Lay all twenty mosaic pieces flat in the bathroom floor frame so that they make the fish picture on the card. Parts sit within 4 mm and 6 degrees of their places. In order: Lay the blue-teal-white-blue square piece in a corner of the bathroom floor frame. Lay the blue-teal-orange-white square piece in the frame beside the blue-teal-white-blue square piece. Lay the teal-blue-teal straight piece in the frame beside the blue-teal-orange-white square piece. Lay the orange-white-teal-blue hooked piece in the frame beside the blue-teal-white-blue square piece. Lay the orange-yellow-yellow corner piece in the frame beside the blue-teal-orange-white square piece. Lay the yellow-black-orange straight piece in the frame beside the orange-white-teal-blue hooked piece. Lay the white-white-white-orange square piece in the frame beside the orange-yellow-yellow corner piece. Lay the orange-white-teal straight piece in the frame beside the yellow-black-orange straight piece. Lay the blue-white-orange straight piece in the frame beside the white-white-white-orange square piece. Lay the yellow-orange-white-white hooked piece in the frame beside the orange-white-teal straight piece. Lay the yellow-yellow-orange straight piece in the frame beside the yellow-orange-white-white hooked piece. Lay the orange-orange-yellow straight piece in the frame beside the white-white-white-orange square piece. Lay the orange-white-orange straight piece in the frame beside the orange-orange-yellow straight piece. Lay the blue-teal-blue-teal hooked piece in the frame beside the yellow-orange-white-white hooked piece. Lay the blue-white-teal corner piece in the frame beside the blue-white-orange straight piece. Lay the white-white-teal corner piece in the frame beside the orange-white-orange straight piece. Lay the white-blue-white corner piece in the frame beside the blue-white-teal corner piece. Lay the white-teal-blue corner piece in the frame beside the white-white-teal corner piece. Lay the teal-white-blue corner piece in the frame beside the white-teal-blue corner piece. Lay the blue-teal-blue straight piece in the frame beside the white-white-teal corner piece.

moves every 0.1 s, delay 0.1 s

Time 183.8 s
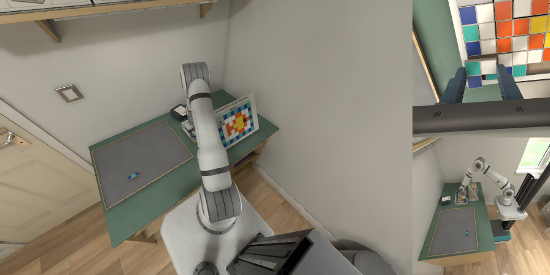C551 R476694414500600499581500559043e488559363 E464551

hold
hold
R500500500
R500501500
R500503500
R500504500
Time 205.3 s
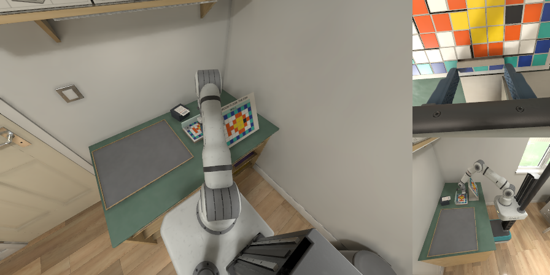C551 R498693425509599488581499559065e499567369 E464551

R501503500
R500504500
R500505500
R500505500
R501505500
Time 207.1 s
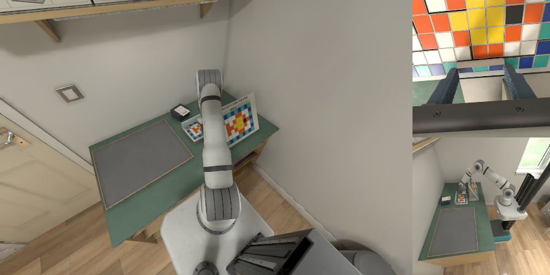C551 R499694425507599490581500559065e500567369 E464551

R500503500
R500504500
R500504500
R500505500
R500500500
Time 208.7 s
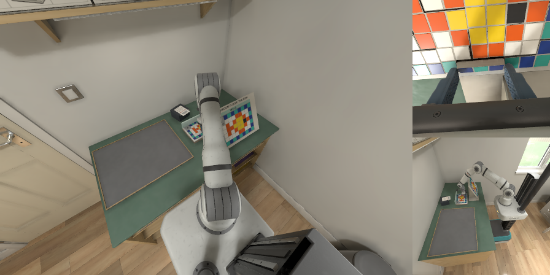C551 R499695425515596478581501559065e498573372 E464551

R500500500487500490500
R499501501486500490500
R499501501486500490500
R499501500491500493500
R500501500496500496500
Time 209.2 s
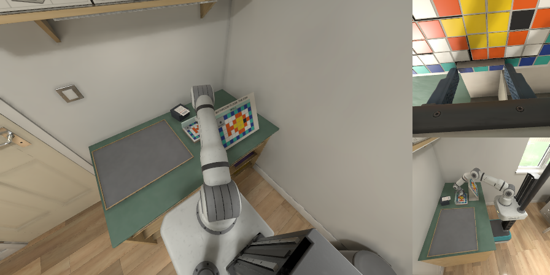C551 R499695425530586458581500559065e493589376 E464551

hold
hold
hold
hold
R500501499
hold
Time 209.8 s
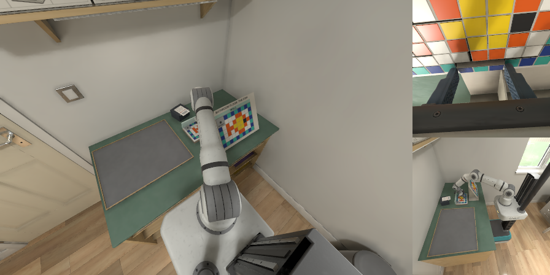C551 R499695425531585457581500559065e492590377 E464551

hold
R500500500
hold
hold
R500500500500500500504
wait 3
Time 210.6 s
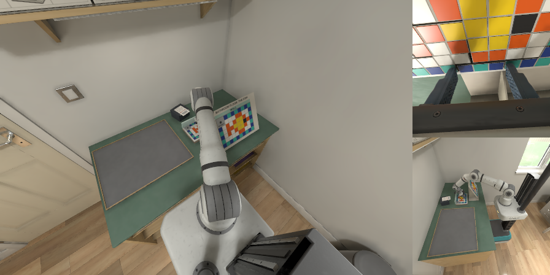C551 R499696425531585457581500559069e492590377 E464551

hold
hold
R501490500501500501500
R500479501503500502540
R500463504509500507540
R498452508515500511540
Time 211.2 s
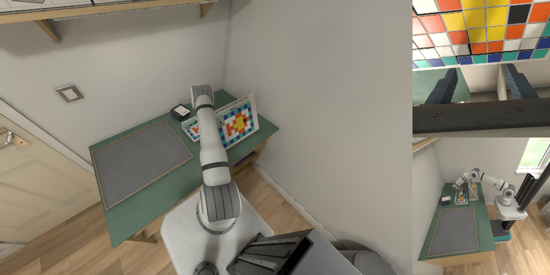C551 R499688425528588462581500559070e494581374 E464551

R496444513521500515540
R492445513523500517500
R490452505520500515500
R488461496516500512500
R489475493510500508500
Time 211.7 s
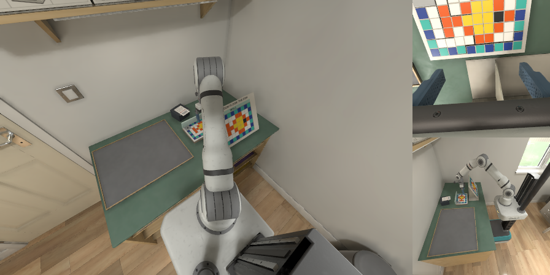C551 R495663429504600495581500559110e500549358 E464551

R492485494505500504500
hold
hold
hold
R500500500
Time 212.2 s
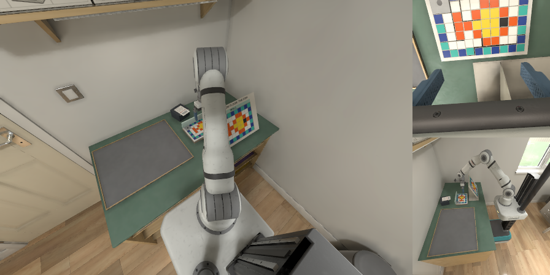C551 R493659427500600500581500559110e500545354 E464551

hold
hold
hold
hold
hold
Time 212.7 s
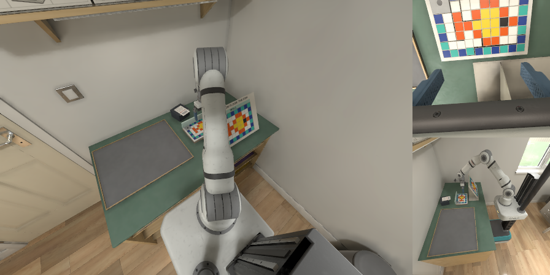C551 R493659427500600499581500559110e500545354 E464551

done
